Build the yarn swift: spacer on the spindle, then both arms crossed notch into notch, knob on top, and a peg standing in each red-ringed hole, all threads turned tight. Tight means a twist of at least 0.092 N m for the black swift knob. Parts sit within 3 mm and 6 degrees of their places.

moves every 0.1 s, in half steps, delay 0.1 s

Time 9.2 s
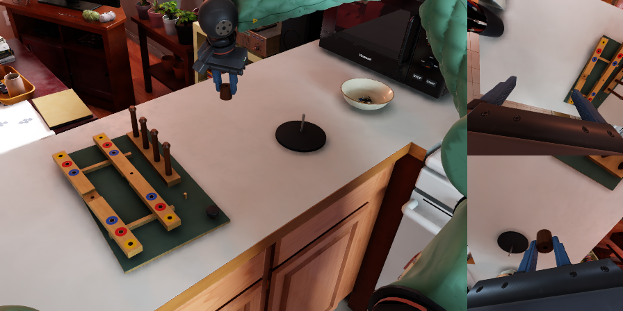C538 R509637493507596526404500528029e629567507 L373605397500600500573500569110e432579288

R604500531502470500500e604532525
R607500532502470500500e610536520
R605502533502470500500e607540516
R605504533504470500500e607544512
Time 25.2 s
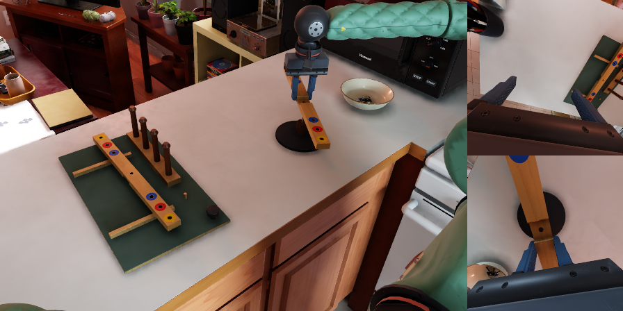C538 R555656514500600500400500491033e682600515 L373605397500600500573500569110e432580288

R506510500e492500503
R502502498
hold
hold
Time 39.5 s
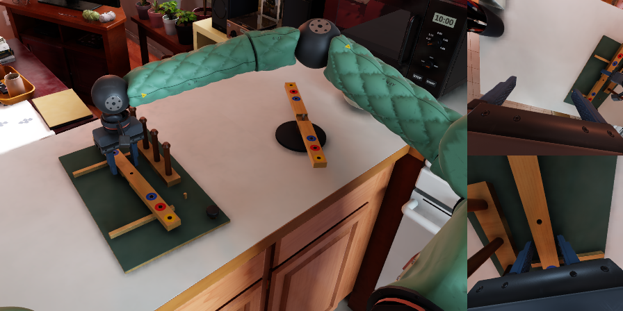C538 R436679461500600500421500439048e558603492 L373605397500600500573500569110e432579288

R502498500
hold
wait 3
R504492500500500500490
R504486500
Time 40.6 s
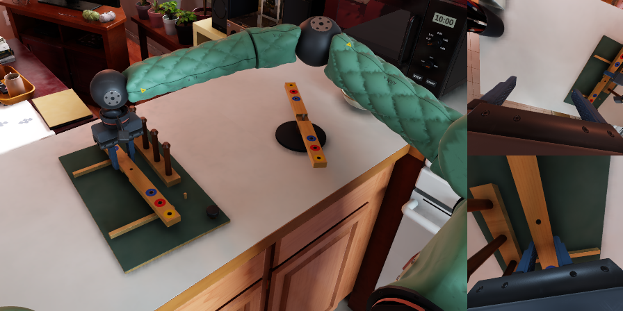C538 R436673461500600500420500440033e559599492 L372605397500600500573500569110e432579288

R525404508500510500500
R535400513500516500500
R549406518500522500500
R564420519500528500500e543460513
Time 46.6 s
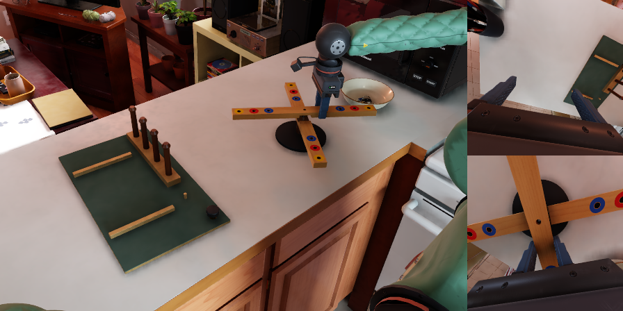C538 R567664507500600500491500600033e694600510 L373605397500600500573500569110e432580288

hold
hold
R502500500
R502504500
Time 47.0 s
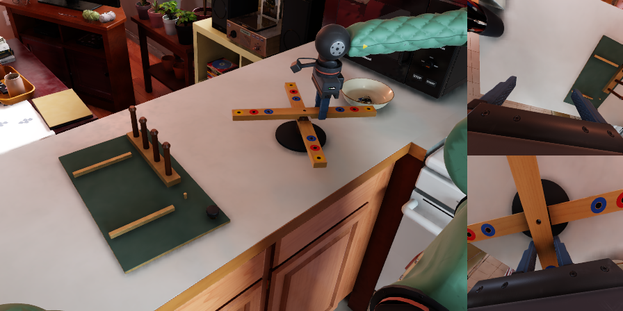C538 R567665507500600500491500600033e694600510 L373605397500600500573500569110e432580288

R502508500
R502510498
R502512498
R502514498e484496505
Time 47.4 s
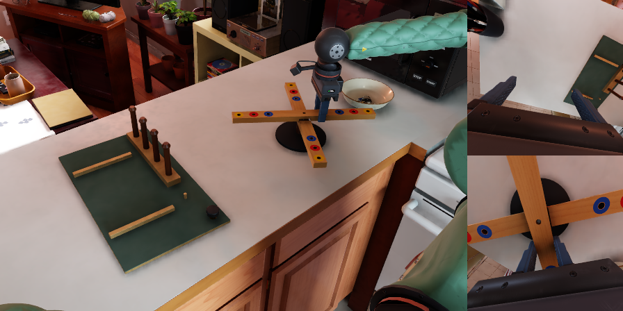C538 R567668507500600500491500600033e694601510 L373605397500600500573500569110e432580288

R502514500
R502512500
R502508498
hold
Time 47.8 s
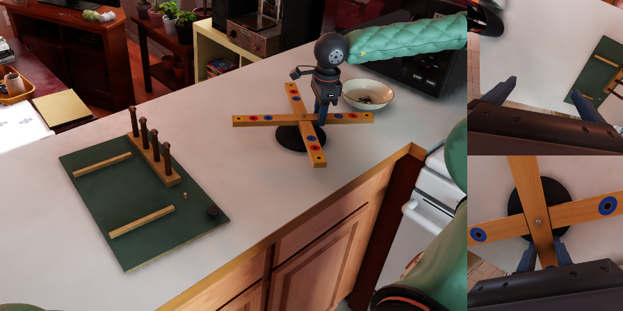C538 R567670507500600500491500600033e694601510 L373605397500600500573500569110e431579288

hold
R502500498500500500515
hold
hold
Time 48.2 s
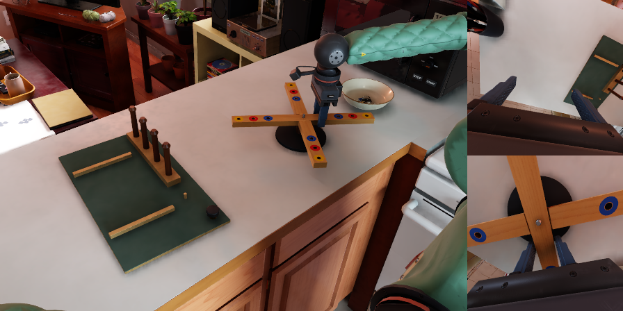C538 R567671507500600500491500600048e694601511 L373605397500600500573500569110e431580288

R502496500
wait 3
R502488498
R500476498
R498458496
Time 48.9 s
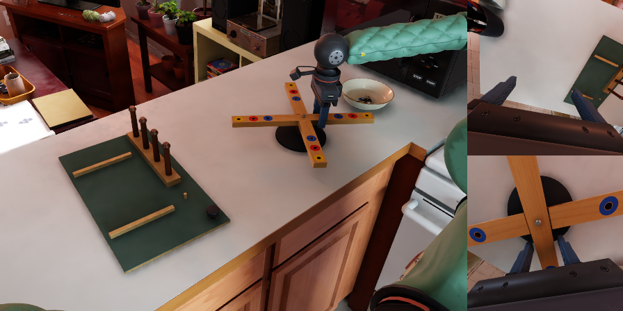C538 R567668507500600500491500600048e694600510 L373605397500600500573500569110e431579288

R493440490500496500500
R480432471500484500500e464460501
R462438453500472500500
R449450440500464500500
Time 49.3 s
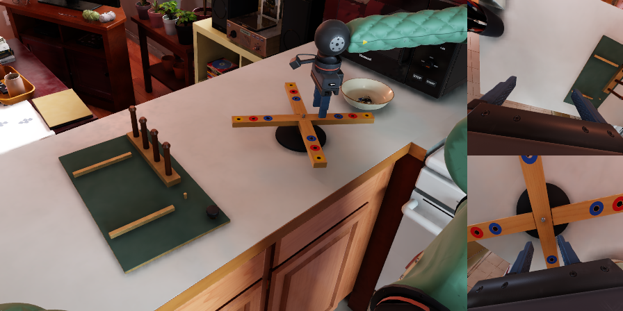C538 R564658503500600500483500599048e689594510 L373604397500600500573500569110e432580288

R445468434500462500500
R445484434500462500500e419464512
R445490432500460500500e417462510
R447492434500462500500e416468508
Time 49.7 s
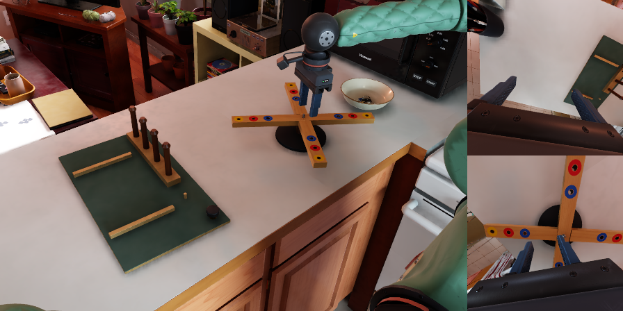C538 R551652489500600500454500589048e675586512 L372605397500600500573500569110e432580288

R447494432500460500500e412474508
R447498434498462500500e412480508
R447498436498462500500e412482506
R445498434500460502500e412484504
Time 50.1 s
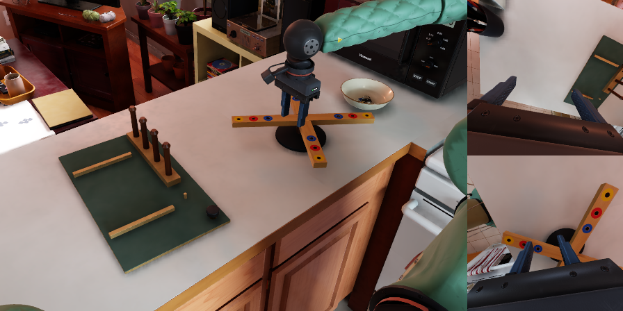C538 R539652475501600500431500572048e659580513 L373605397500600500573500569110e432579288

R447498434500462502500e410486501
R447498434498462500500e408490501
R447498436498462500500e408492499
R447500434500460502500e405496495
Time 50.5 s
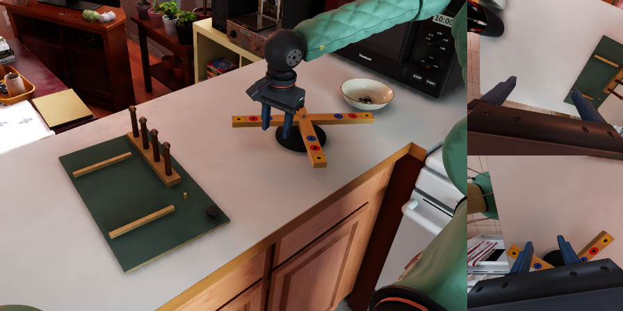C538 R529651463501600500415501553048e641576512 L372605397500600500573500569110e432579288

R447502434500460502500e405498493
R447504434500462500500e403502491
R447504436500462500500e403504489
R447508436500462500500e403508487
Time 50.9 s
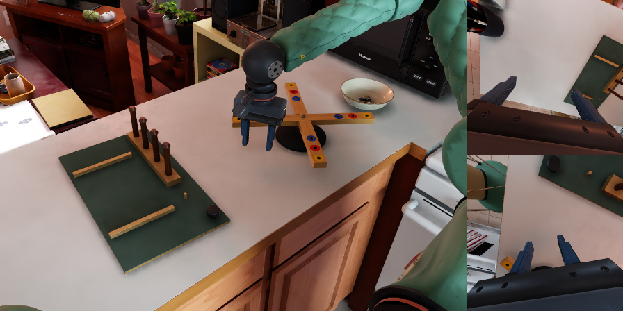C538 R517653449501600500404500527048e622575510 L372605397500600500573500569110e432580288

R447510436498462502500e405512485
R447514434498460502500e405516483
R449518436500462500500e404518481
R449528436500462500500e402526481
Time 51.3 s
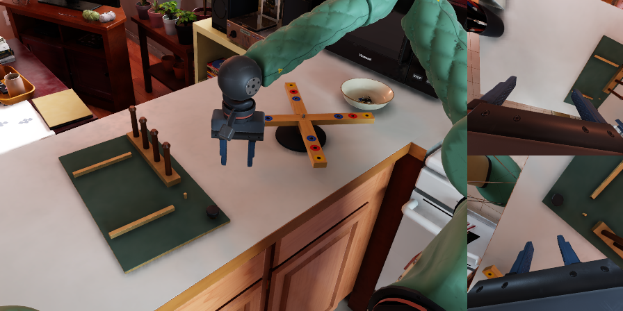C538 R505655435500600500400500499048e604576506 L372605397500600500573500569110e432579288

R451536439500464502500e406532481
R462544453500472502500e423536486
R476546468500482500500e439538490
R489540485498490500500e462532497
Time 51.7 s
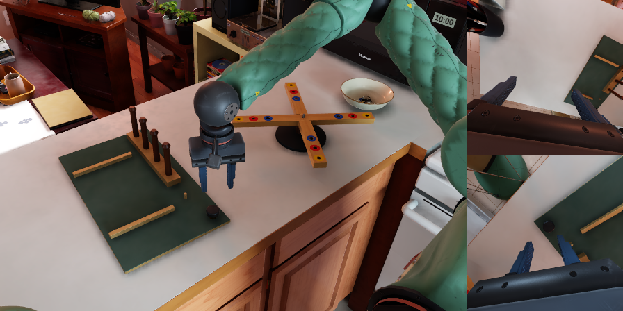C538 R495664424500600501403500476048e588581502 L372605397500600500573500569110e432579288

R500524496e480524501
R504510498
hold
hold
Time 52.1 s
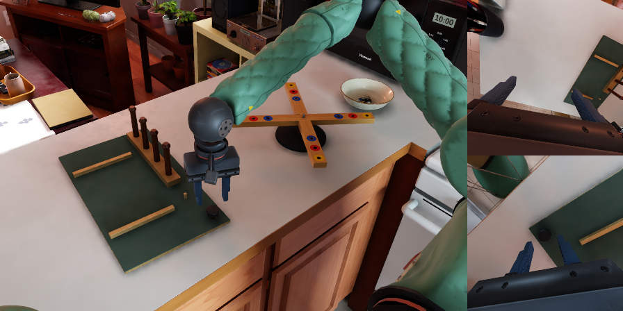C538 R494669423500600500404500473048e587583503 L373605397500600500573500569110e432579288

hold
hold
hold
hold
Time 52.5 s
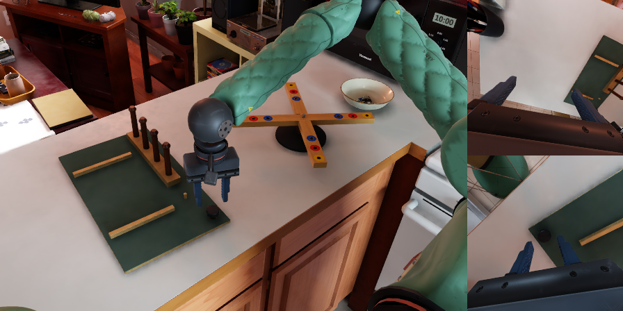C538 R494669422500600500404500473048e587583503 L372605397500600500573500569110e432579288

hold
R504498502
hold
hold
R504496500
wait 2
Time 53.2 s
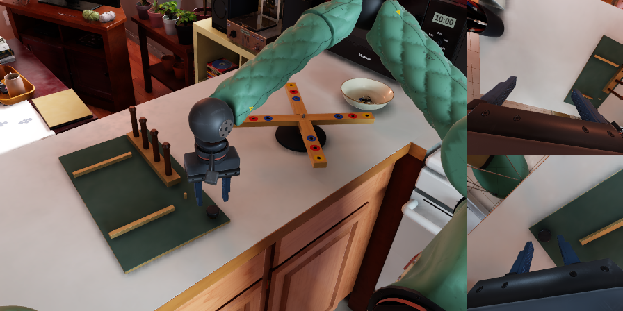C538 R494669423500600500404500473048e587583503 L372605397500600500573500569110e432579288

R504506500
R504516500
R504532500
R504540498
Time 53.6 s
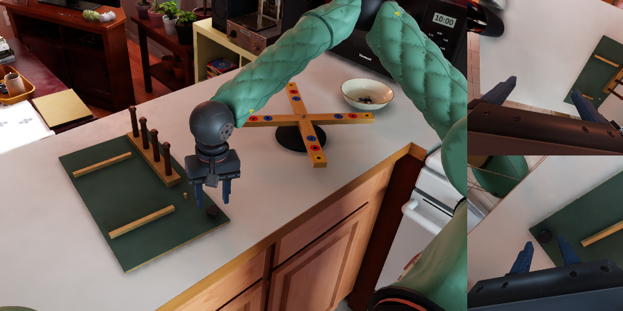C538 R494673423500600500404500473048e586585503 L373605397500600500573500569110e432579288

R504538498
R504524500
R502510500
hold
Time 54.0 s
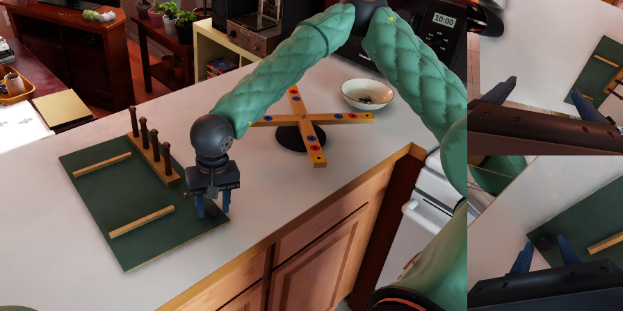C538 R494679423500600500404500473048e585588504 L372605397500600500573500569110e432579288

hold
R504496500500500500476
hold
hold
hold
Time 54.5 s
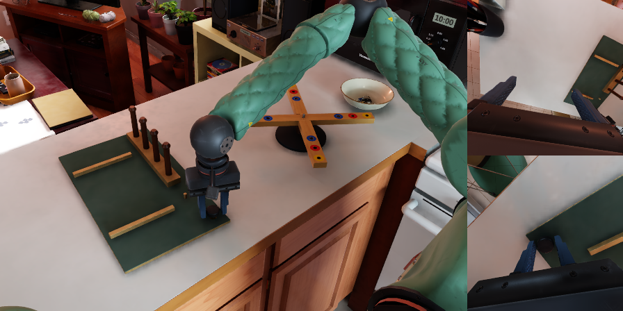C538 R494679422500600500404500473030e585588504 L373605397500600500573500569110e432579288

hold
R502498500500500502492
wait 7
R502494500
R502488500e494498494
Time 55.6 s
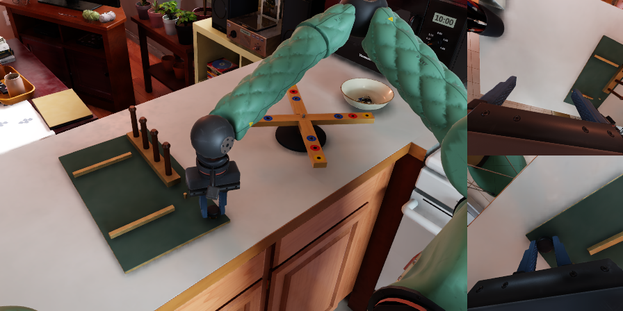C538 R494679423500600500404500473030e585588504 L373605397500600500573500569110e432579288

R504472502
R506456504500498500500
R511436509500496500500
R517422519500492500500
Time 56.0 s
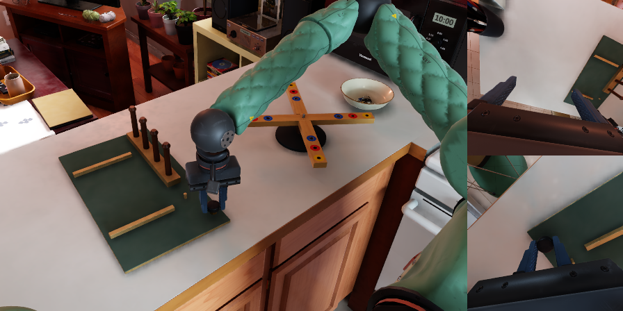C538 R495673423500600500404500472030e588584504 L372605397500600500573500569110e432579288

R529414536500486500500e549478512
R540416551500480500490e564484519
R551426566500474500500e578496528
R560442576500468498500e585512532
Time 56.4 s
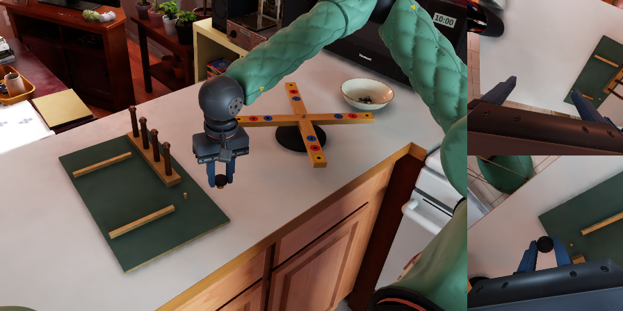C538 R501656431499600500408499462030e603580508 L373605397500600500573500569110e432579288

R564454584500466498500e591522536
R567466587502464500500e591530534
R569474589502464500500e595534533
R571484591500462500500e594540529
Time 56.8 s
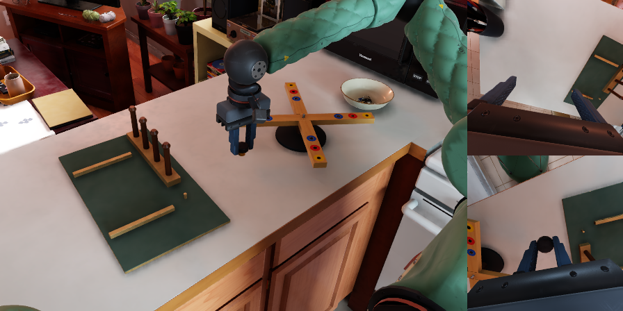C538 R514647449500600500420500440030e625584515 L373605397500600500573500569110e432579288

R569490591500462500500e592540523
R571494593502462500500
R569498589502464498500
R571500593500462498500e587546512
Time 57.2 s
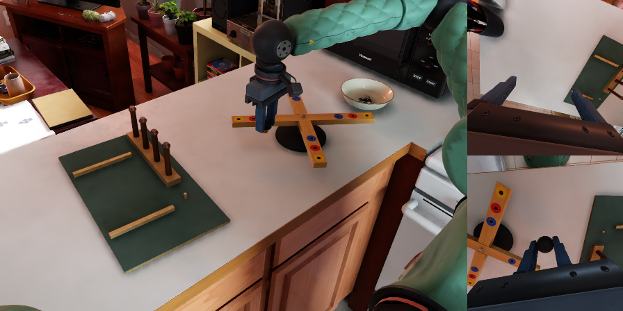C538 R528646468500600500440500420030e647593519 L373605397500600500573500569110e432579288

R569502593500462500500e587546508
R569504591500464500500e585544504
R571510589502464500500e578546500
R566514585502464500500e572542497
